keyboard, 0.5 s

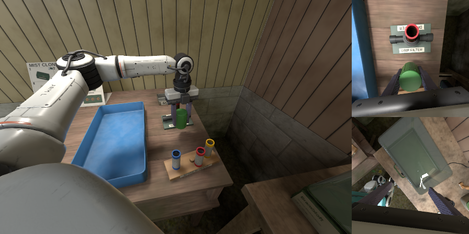R 466 139 -93, 0 100 0, 82 0 -58, 128. L 23 368 436, 0 100 0, 94 0 33, 54. Base. Head 35 38. Camera 1322, 0 62 79, 100 0 0

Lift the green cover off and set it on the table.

L> f59 s1 x10
